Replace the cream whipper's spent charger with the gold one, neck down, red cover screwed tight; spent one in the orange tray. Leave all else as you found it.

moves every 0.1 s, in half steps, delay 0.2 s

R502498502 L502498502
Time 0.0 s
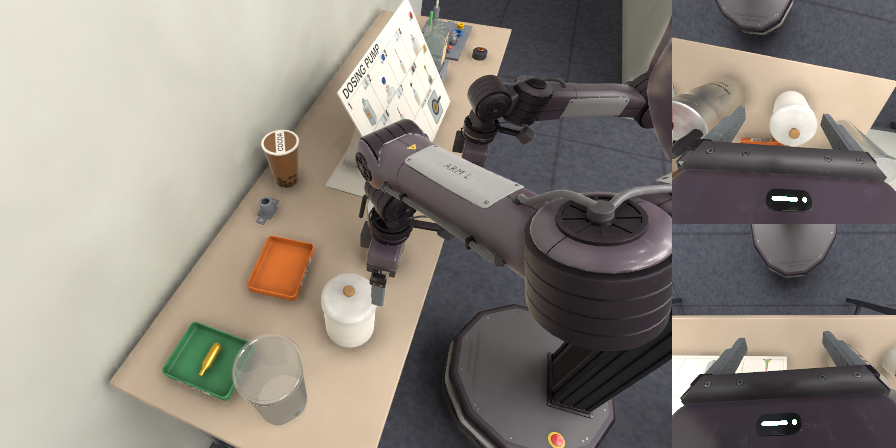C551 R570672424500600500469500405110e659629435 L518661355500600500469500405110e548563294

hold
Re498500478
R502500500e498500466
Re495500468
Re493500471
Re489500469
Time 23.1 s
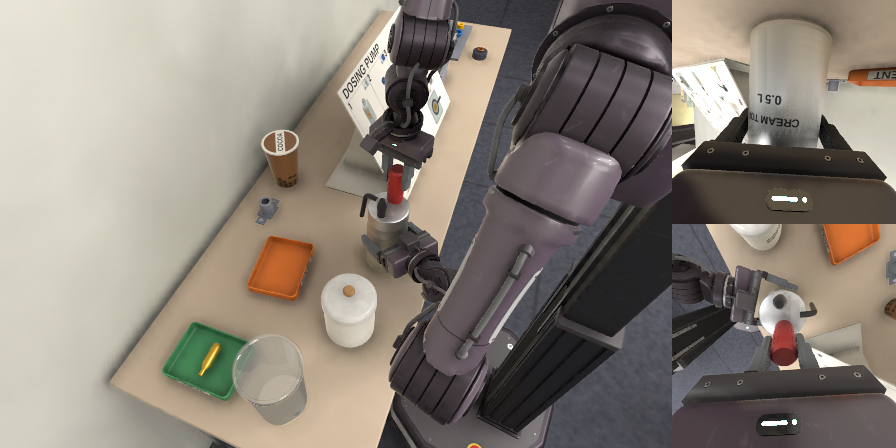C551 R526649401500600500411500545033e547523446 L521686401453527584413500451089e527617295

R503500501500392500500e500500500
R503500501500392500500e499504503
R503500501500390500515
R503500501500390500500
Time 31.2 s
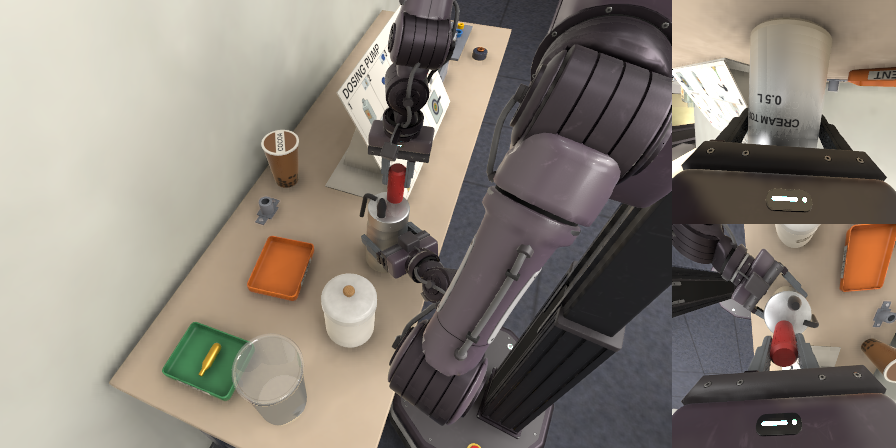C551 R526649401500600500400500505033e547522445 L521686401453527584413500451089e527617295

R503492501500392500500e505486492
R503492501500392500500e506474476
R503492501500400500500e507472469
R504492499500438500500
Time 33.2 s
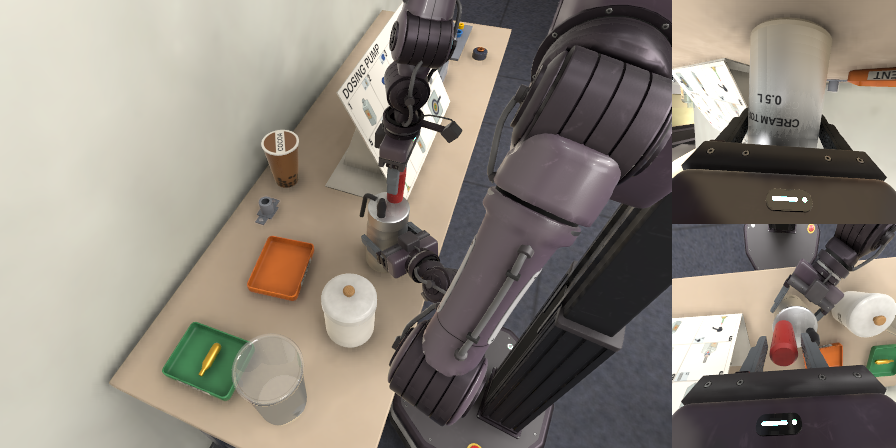C551 R526649401500600500457500410048e548518441 L521686401453527584413500451089e527617295

R503500503500606500500
R504498500500608500500
R504498499500608500500
R503500501500608500500
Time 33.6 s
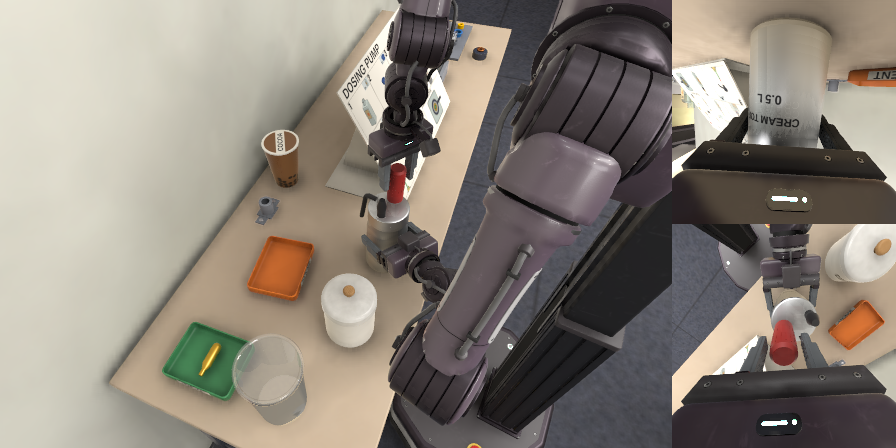C551 R526649401500600500405500469048e547527451 L521686401453527584413500452089e527617295

R503500501500606500500
R502498499500606500500
R503498501502606499500
R504500500502606499500
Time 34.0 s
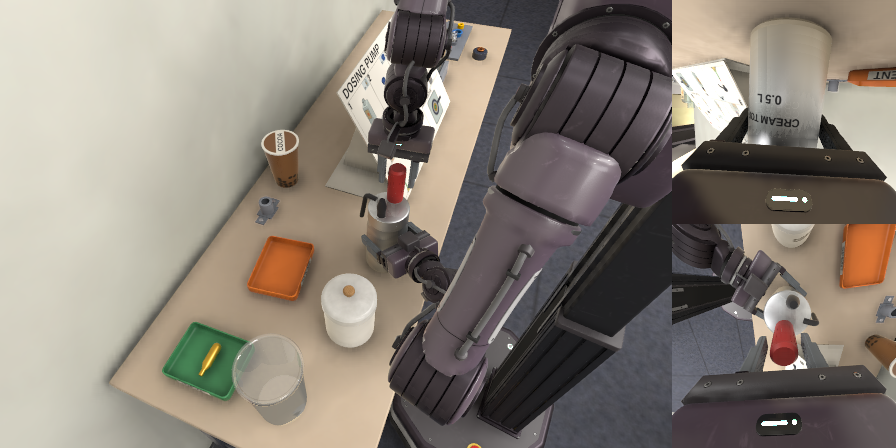C551 R526649401500600500413500549048e546535457 L521686401453527584413500452089e527617295

R504500500500608500500e502528516
R503500501500608500500
R503498501501606502500e502524512
R504498499501606502500e502520510
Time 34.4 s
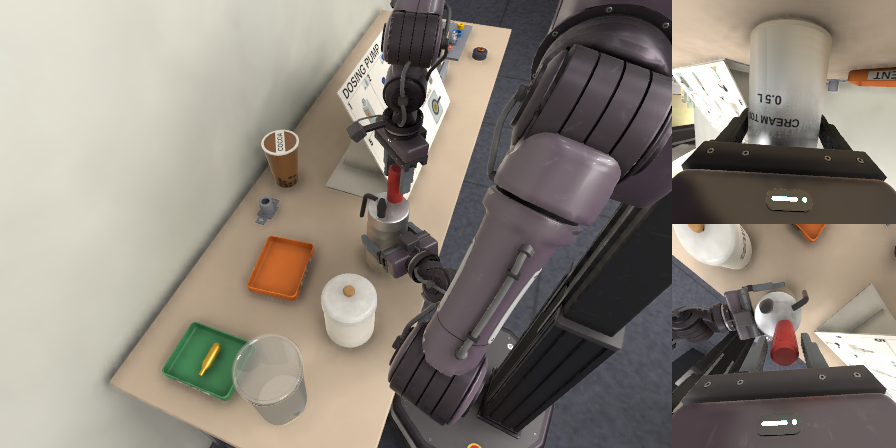C551 R526649401501600500477500597048e547542461 L521686401453527584413500451089e527617295

R504500499500608500500
R503500501500608500500e502524510
R503500503500606500500
R502498499500606500500
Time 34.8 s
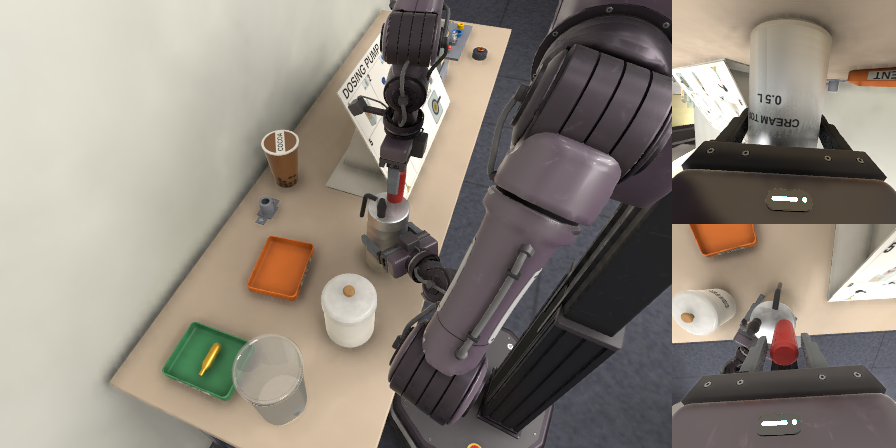C551 R526649401500600500556500583048e547547463 L521686401453527584413500451089e527617295

R503500501500608500500
R503498501500608500500e501512504
R504498500500606500500e499490496
R504498500500606500500e499492496
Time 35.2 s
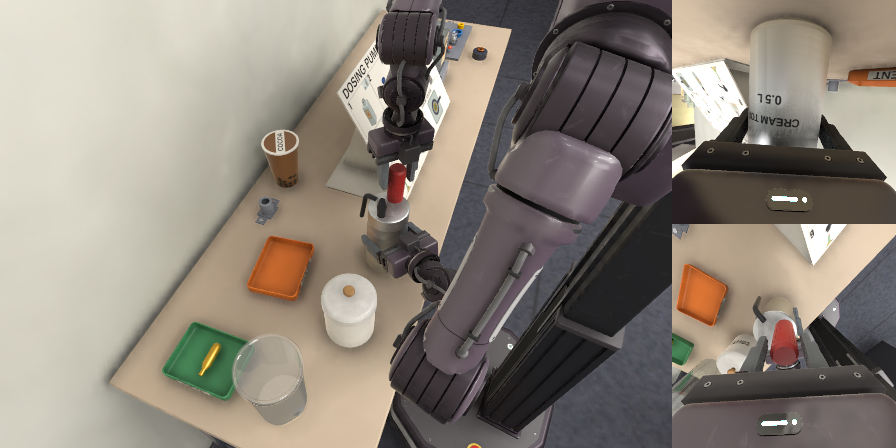C551 R526649401500600500599500516048e548552465 L521686401453527584413500451089e527617296

R503500501500608500500e501500502
R503500501500608500500e499498498
R504500500500606500500
R502498499500606500500e503518507
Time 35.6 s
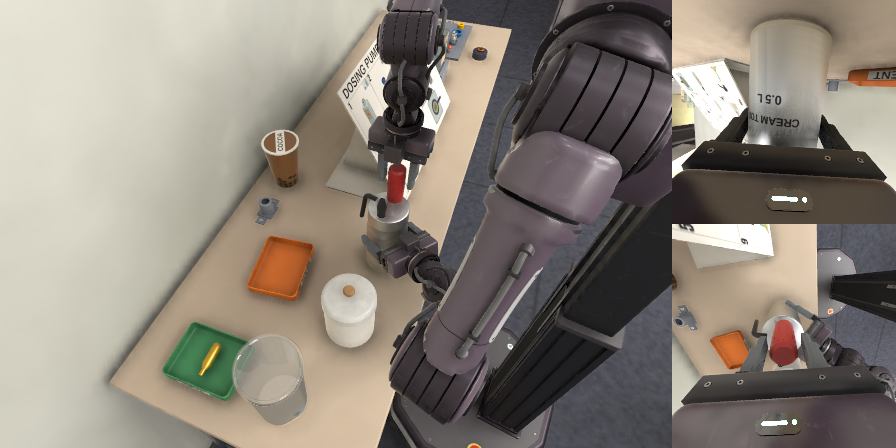C551 R526649401500600500579500438048e548551465 L521686401453527584413500451089e527617295

R503498501500602500479e502508506
R503498501500568500500
R503500501500530500500
R503500501500510500500
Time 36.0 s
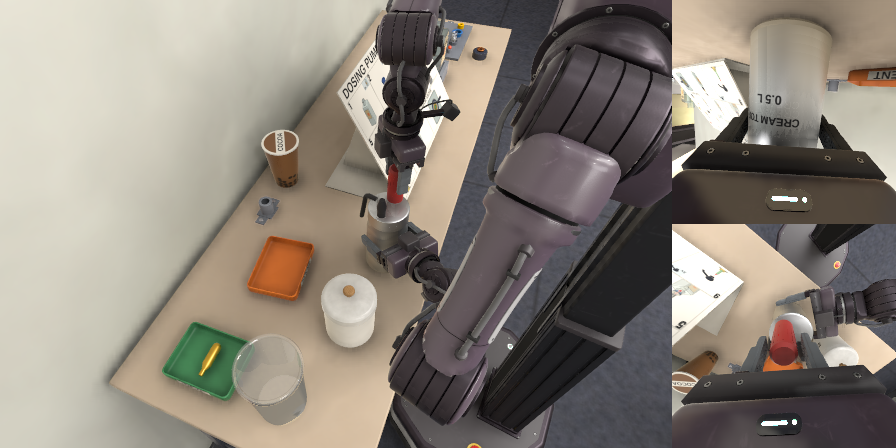C551 R526649401500600500520500402048e548553465 L521686401453527584413500451089e527617295

hold
hold
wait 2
R504498499500454500490e497484497
R504498499500408500500
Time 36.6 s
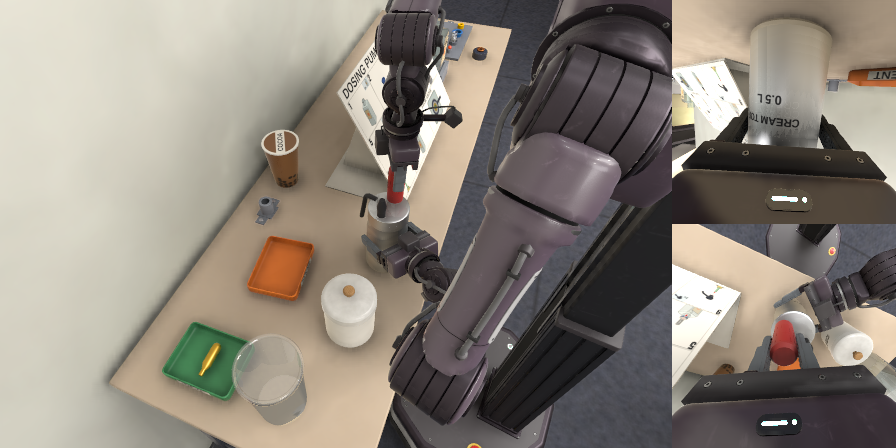C551 R526649401500600500507500400033e548554466 L521686401453527584413500451089e527617295

R504498500500392500500e496468491
R504498500498392501500
R504496499500392500500
R502496499500392500500e496466484
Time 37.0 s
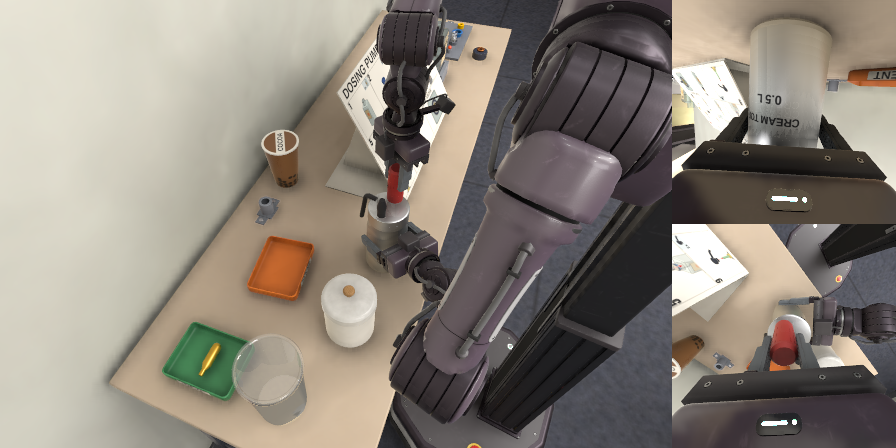C551 R526649401500600500566500425033e548548464 L521686401453527584413500451089e527617295

R503496501498392501500
R504496500498392501500
R504496499500392500500e497466482
R502496499500392500500
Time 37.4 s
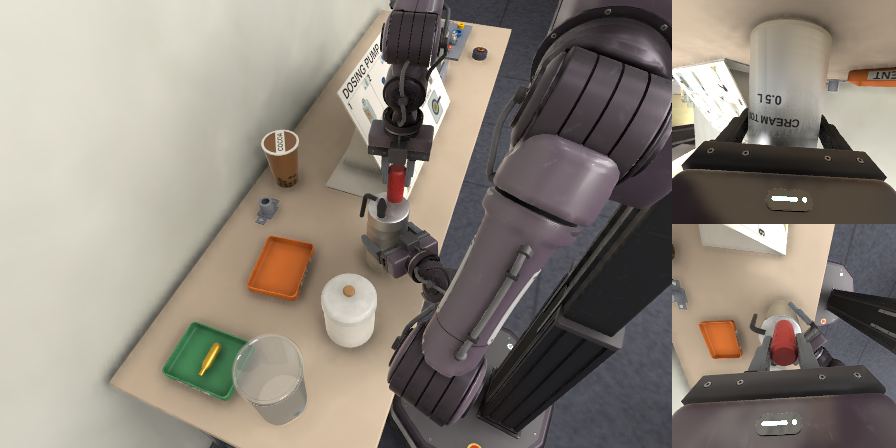C551 R526649401500600500600500498033e547541461 L521686401453527584413500451089e527617295

R503496501500392500500
R504496500500392500500
R503494501500390500500e500464478
R503494501500390500500
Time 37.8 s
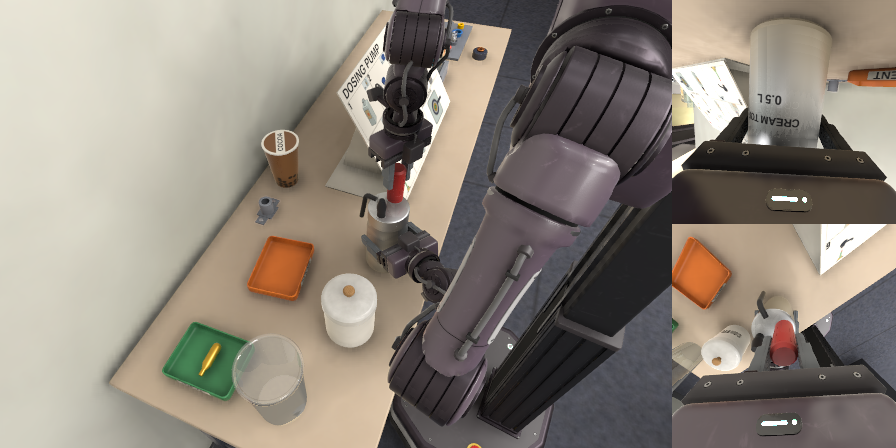C551 R526648401500600500569500572033e547534457 L521686401453527584413500451089e527617295

R503498501500392500500e501466474
R503500501500392500500
R503498501500394500500
R503498501498392501500e504470473
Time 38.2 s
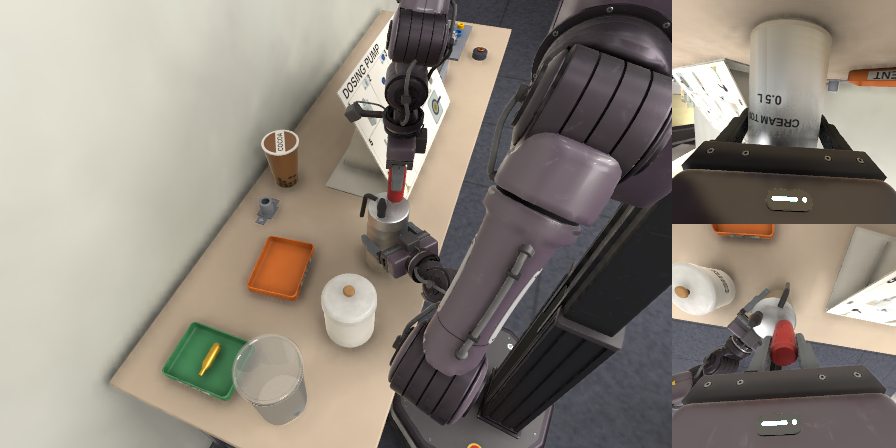C551 R526648401500600500492500600033e547526451 L521686401453527584413500451089e527617295

R503498501498392501500
R503498501500392500500e502486484
R503498501500392500500e502494493
R503498501500392500500e500498500
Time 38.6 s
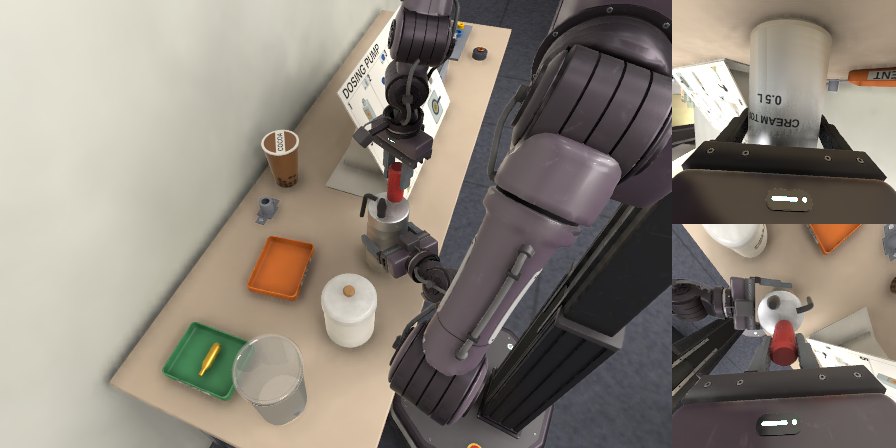C551 R526648401500600500421500562033e547521445 L521686401453527584413500451089e527617295

R503496501500392500500e500502504
R503498501500392500500e500498500
R504498500500392500500e501500502
R504498500500392500500
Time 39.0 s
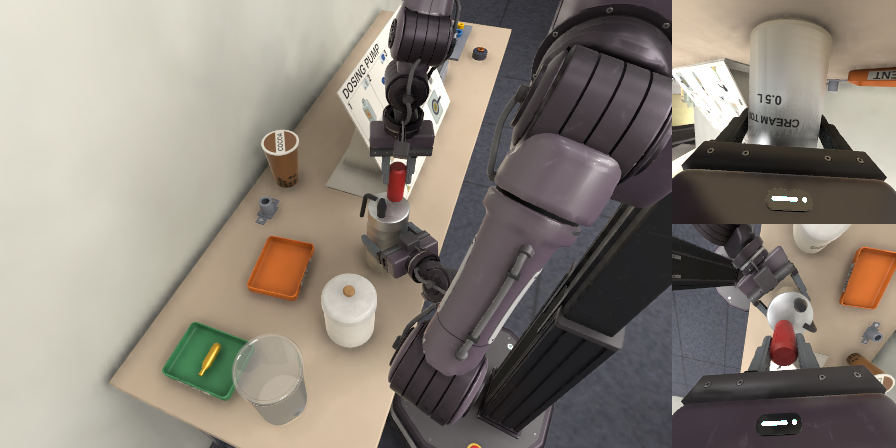C551 R526647401500600500401500484033e547520445 L521686401453527584413500451089e527617295

R503498501500392500500
R503498501500400500500
R502498499498438501500
hold
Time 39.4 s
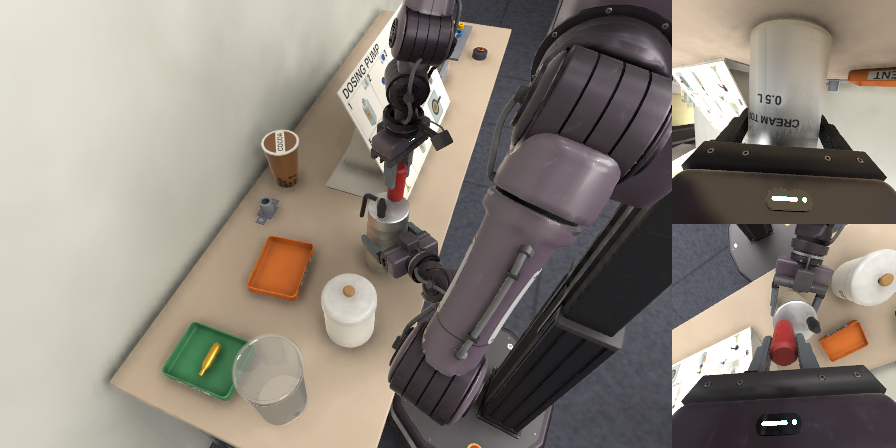C551 R526647401500600500445500416033e548517440 L521686401453527584413500451089e527617295

R504500500500498500500
hold
L503500501500500500513
R503498501
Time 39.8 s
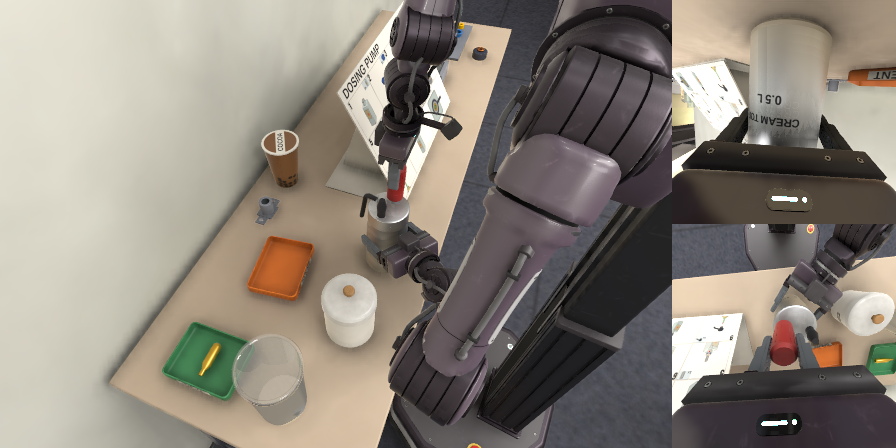C551 R526647401500600500461500408033e548516440 L521686401453527584413500451089e527617295

hold
hold
hold
hold
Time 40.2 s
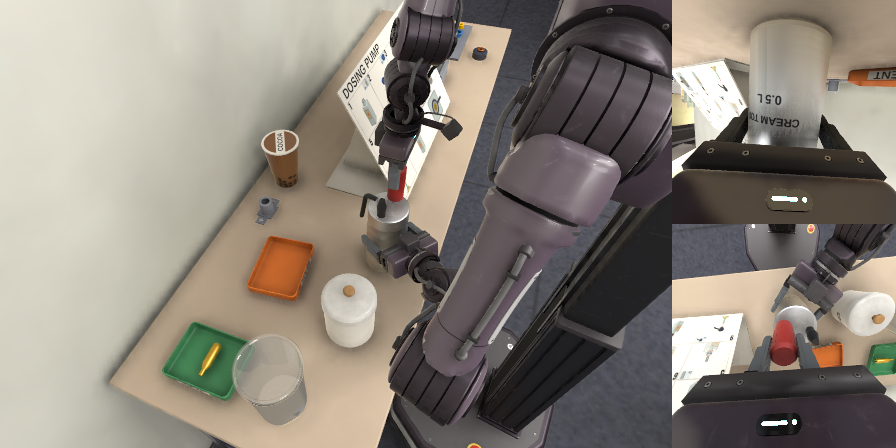C551 R526647401500600500461500408033e548516440 L521686401453527584413500452099e527617295

hold
hold
R504494500 L511486489503502501500
R505486502500504500500 L518472476505504502500
R504474500500510500500 L528458461508506505500
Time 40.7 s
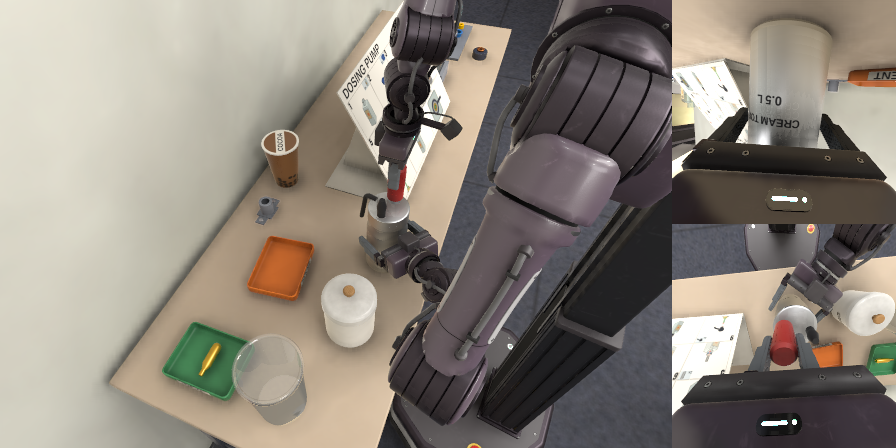C551 R526647401500600500461500408033e548516440 L521685401453526584412500452102e527617295

R504462500500512500500 L532444455513508506500
R503450501500516500500 L531428464516510507500
R503442501500520500500 L524412480516510509500
R503440503500522500500 L519402495516510509500e473464476
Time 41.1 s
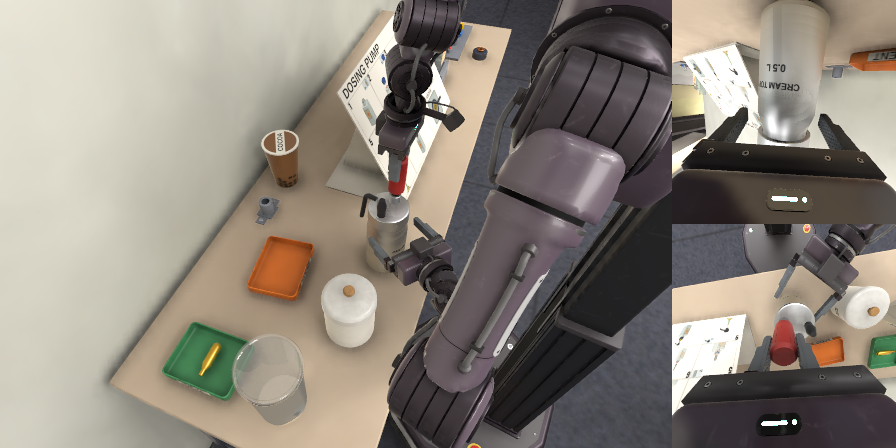C551 R526639401500600500452500412033e553511443 L527673391458517589410501457102e525611286

R503438503500522500500 L514398503518510508460e471464481
R503440501500520500500 L508410505516510507460e476466482
R503442501500520500500 L506430504513508506460
R502456499500516500500 L504460500
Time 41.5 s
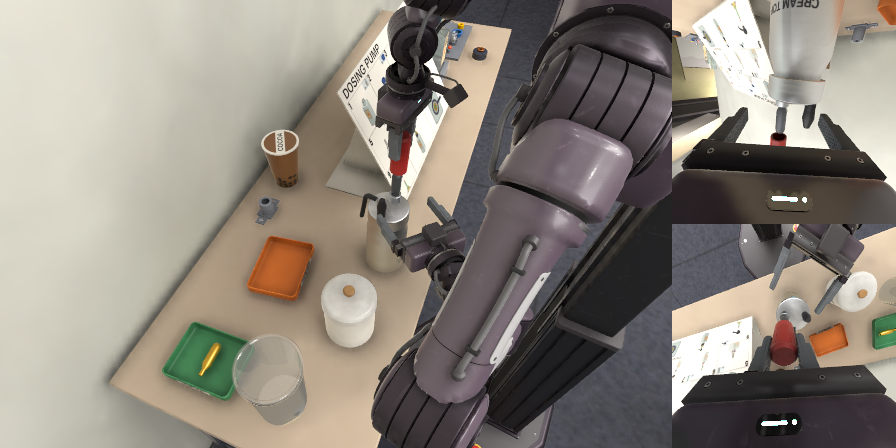C551 R527625401500600500438500421033e560504447 L530652391464504593407500464102e520603281

R504472499500510500500 L504486500
R504486500 L503498501500500500460
L503500501500500500467
hold
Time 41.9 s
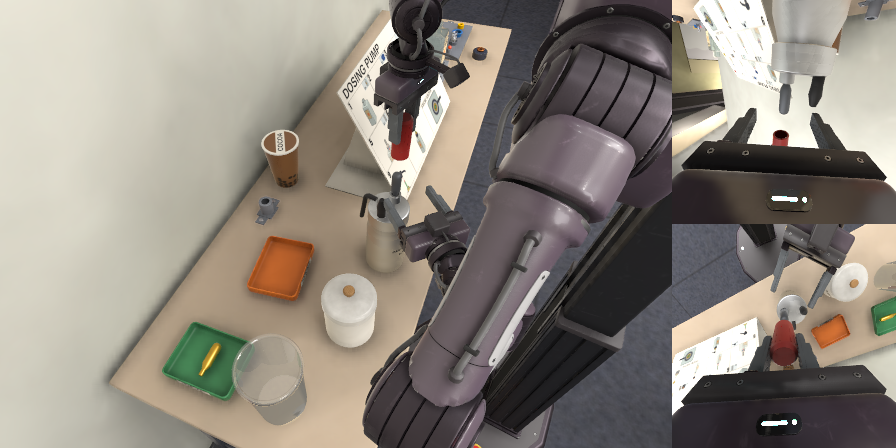C551 R527618401500600500432500427033e564501448 L530647391466500594406500466063e519601279

L503500501
hold
hold
L499500513
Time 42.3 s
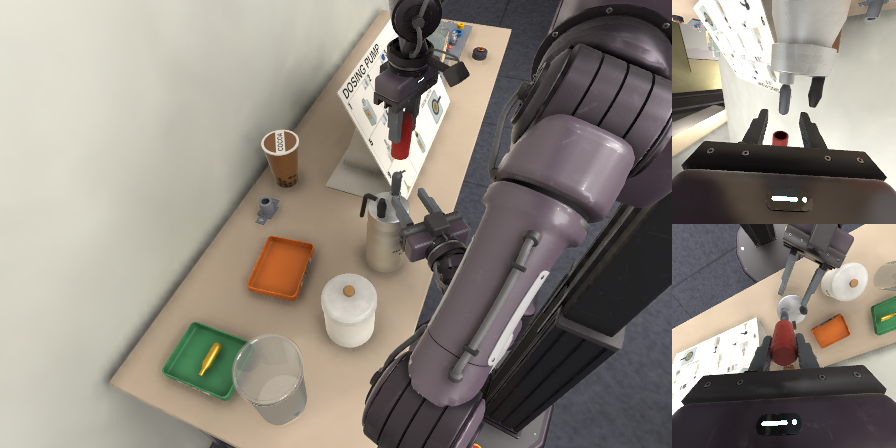C551 R526619401500600500432500427033e564501449 L530647391466500594406500466045e519601279

L494500528
L488500541
L485500549501500502468
L487498539
